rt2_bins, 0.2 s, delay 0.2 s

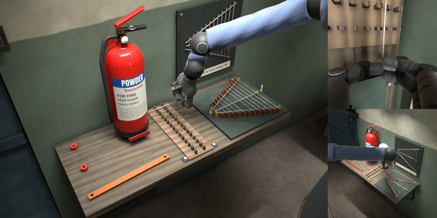R 671 -734 57, 31 -28 -91, 71 -57 41, 0, tips 0 -9 158, 15 8 160, -15 8 160. Base. Camera 289 333 925, 31 -71 -63, -92 -39 -2

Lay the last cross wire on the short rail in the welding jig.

0 128 135 123 145 147 132 255 128 128 128 128 128 128 128 128 128 128 128 128
